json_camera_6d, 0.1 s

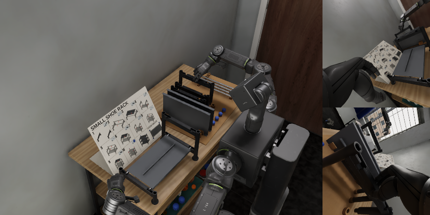R 215 -170 1979, -44 59 68, -57 41 -72, 15, tips 12 27 105, 17 54 106, 3 55 106, -8 34 56, -18 33 50. L -163 324 1379, 6 40 92, 19 90 -40, 41, tips 7 -5 104, 18 -58 106, 3 -59 105, -8 -34 56, -18 -33 50. Base. Camera 1407, 0 -74 -67
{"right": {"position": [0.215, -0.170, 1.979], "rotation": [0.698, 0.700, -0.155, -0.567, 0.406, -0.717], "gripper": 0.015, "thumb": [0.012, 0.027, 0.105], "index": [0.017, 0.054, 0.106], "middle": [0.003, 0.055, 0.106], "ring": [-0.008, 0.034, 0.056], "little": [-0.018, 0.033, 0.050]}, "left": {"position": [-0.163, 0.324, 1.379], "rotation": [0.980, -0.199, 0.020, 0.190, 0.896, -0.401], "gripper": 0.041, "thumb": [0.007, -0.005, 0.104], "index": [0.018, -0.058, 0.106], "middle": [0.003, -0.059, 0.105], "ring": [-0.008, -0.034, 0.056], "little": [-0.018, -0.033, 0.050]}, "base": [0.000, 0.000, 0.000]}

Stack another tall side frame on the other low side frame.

{"right": {"position": [0.215, -0.172, 1.977], "rotation": [0.697, 0.699, -0.156, -0.566, 0.405, -0.718], "gripper": 0.000, "thumb": [0.013, 0.046, 0.098], "index": [0.017, 0.046, 0.104], "middle": [0.003, 0.049, 0.104], "ring": [-0.008, 0.034, 0.056], "little": [-0.018, 0.033, 0.050]}, "left": {"position": [-0.163, 0.324, 1.379], "rotation": [0.980, -0.199, 0.020, 0.190, 0.896, -0.401], "gripper": 0.041, "thumb": [0.007, -0.005, 0.104], "index": [0.019, -0.059, 0.106], "middle": [0.003, -0.060, 0.105], "ring": [-0.008, -0.034, 0.056], "little": [-0.018, -0.033, 0.050]}, "base": [0.000, 0.000, 0.000]}
